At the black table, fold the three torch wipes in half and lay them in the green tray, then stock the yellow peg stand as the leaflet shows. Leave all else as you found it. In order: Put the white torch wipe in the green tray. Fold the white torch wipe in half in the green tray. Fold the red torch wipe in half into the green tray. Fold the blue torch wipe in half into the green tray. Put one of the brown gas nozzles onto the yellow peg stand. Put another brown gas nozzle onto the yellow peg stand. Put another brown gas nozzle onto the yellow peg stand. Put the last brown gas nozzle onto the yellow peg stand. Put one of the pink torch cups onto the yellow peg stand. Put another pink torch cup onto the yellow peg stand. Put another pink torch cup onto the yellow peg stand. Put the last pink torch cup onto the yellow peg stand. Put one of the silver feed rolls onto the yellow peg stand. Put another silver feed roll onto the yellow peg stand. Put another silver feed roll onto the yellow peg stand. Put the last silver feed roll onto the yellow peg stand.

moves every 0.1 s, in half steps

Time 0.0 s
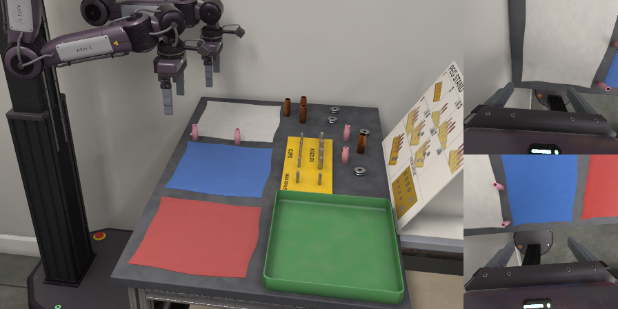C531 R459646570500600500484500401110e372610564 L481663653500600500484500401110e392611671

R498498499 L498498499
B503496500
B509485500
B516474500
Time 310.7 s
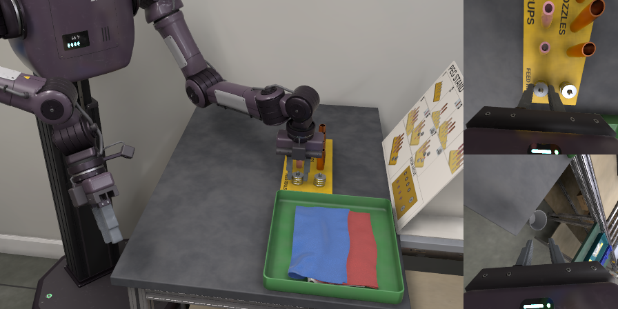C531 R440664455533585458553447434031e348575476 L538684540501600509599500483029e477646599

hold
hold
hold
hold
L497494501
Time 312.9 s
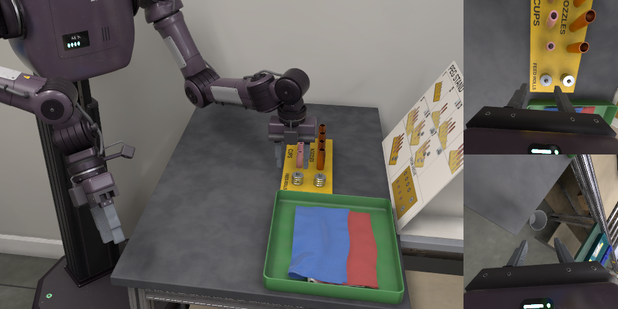C531 R440664455533585458553447433054e348575476 L533674538506600500598494481055e476648602

R499498502500500500508 L470486496484504492505
L466486494484504492500
R499498502500500500508 L464486494486504493509
L462486493488506492500
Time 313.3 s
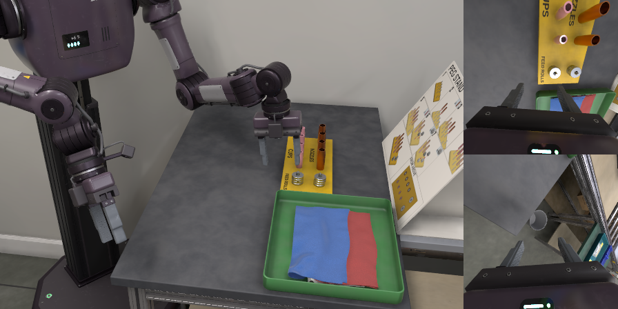C531 R440664455532585458553447433070e349574476 L526671537512599488597486479069e469652607

R497500501498500499508 L462486493489506490509
L460486494491506488500
R499498504500500500508 L458484494493506489510
L458484494493506491500e482508521
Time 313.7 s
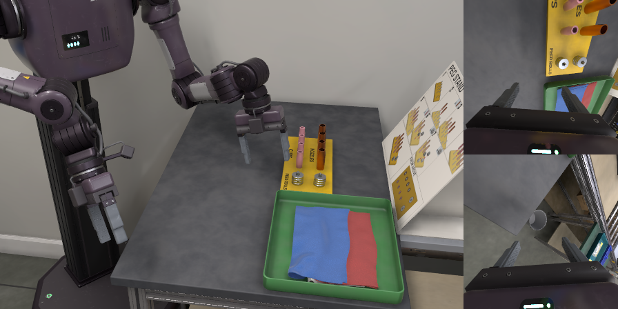C531 R440664455533585458553447434086e348575476 L517668535520596481594476475088e465654613

R499498502500500500508 L456484493491506490510
L452482492491506490500
R499498502500500500508 L452482492493506489508
L452484492493506491500
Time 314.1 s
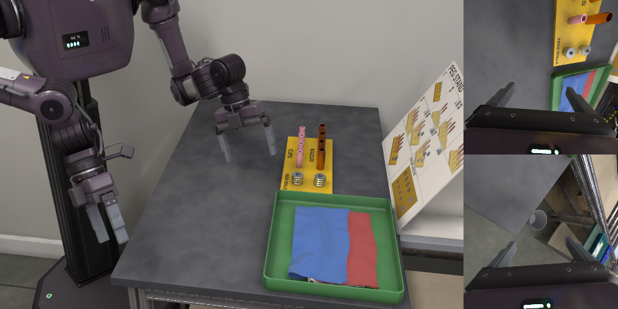C531 R440664455533585458553447434102e349575476 L507664533526593475590467473106e464655619

R501498503500500500508 L456484493493504491504
L464486494494504494500
L473490497496504494500
L485494499
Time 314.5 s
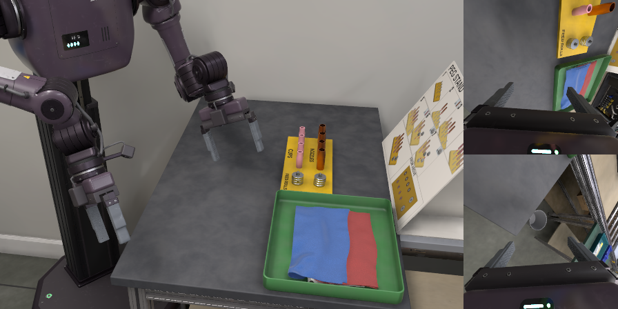C531 R440664455533585458553447434110e349575476 L500662531530590470588461472110e466654624

hold
hold
hold
hold
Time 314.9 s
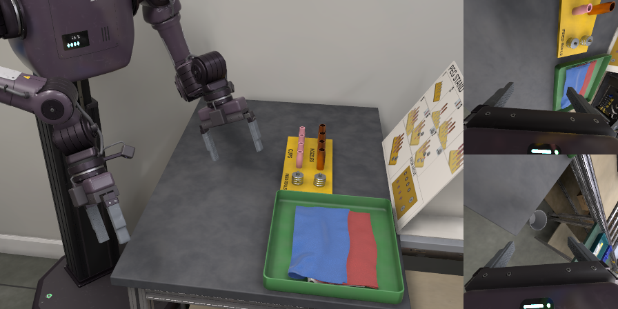C531 R440664455533585458553447434110e349575476 L500662531530590470588461472110e467654625

hold
hold
hold
hold
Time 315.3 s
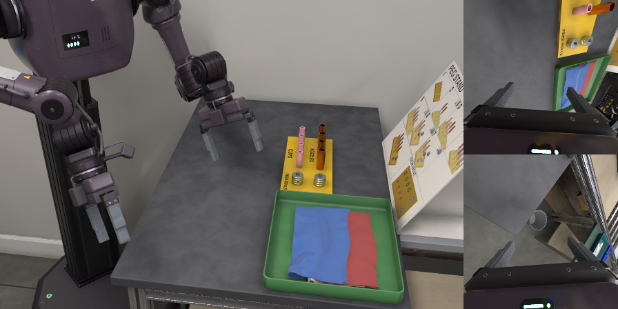C531 R440664455533585458553447434110e349575476 L500662531530591470588461472110e466654625

done
